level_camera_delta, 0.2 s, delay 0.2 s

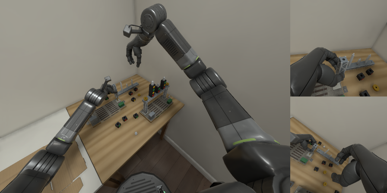R -50 247 494, 1 100 0, -69 1 73, 33, tips 15 23 124, 23 71 126, 6 71 125, -10 40 66, -22 39 59. L -202 461 512, 48 70 53, 70 5 -71, 13, tips 15 -33 124, 23 -61 125, 6 -61 125, -10 -43 56, -22 -41 51. Base. Head -14 41. Camera 590, 1 71 71, 100 -2 0

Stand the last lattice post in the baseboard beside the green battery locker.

R500500500500500500501t500499500i500500500m500500500r500500500l500500500 L500509500500500500487t502480493i499510496m499510496r500501500l501501501 B500500500
